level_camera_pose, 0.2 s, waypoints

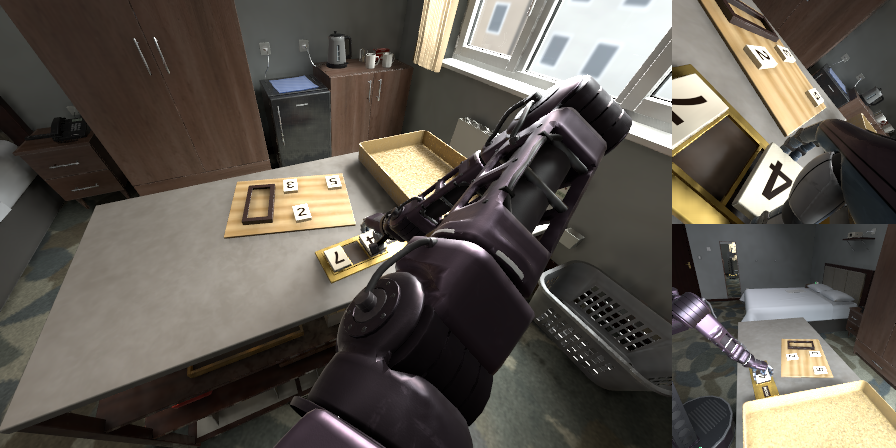R 102 526 448, 5 99 11, -45 -7 89, 64, tips 13 1 105, 20 78 106, 6 78 105, -8 34 48, -18 34 43. Base. Head -61 46. Camera 1380, 0 72 70, 100 0 0
R526631362505599511455493589064t500500500i500500500m500500500r500500500l500500500 B500500500 E500500

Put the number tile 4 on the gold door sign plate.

R525632361504600509455494589049t502531497i499484500m500484498r500500501
